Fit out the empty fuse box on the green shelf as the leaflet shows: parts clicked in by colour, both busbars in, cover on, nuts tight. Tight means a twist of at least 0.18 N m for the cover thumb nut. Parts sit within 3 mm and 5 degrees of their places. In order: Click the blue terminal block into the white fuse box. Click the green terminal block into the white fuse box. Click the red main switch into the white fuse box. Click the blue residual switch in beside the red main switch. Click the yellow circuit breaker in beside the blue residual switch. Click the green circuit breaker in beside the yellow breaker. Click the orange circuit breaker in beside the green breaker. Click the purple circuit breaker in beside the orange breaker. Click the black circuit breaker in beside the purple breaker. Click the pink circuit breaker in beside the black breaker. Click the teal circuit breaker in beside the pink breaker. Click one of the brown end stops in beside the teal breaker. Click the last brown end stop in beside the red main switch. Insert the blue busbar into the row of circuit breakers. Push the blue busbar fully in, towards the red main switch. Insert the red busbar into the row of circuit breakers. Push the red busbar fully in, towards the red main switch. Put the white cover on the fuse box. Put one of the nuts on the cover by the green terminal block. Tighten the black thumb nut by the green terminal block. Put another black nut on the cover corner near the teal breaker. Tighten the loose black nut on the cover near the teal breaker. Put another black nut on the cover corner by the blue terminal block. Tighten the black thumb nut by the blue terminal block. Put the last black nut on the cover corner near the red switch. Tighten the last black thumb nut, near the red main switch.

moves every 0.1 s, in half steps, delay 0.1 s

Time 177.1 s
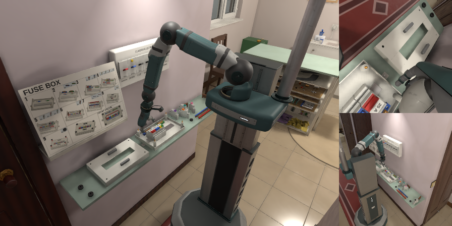C534 R471705513524583550438553442052t515501625i515593626m506544574e499564492

R481498472504472489500
hold
hold
hold
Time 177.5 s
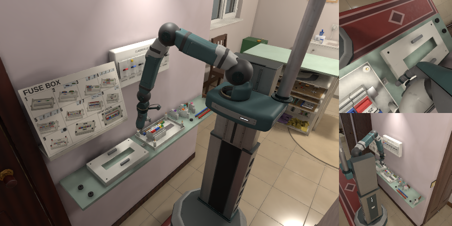C534 R469704510519581555452557433052t515501625i515593626m506544574e497564489

hold
hold
R494502487
R493502482
R493504482
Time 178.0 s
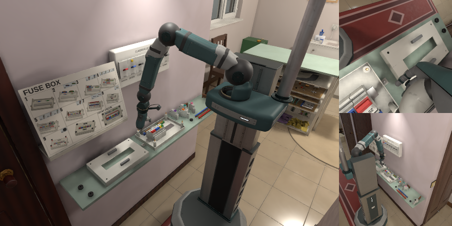C534 R469704510520582554452556433052t515501625i515593626m506544574e497564488

hold
hold
hold
hold
B495500500
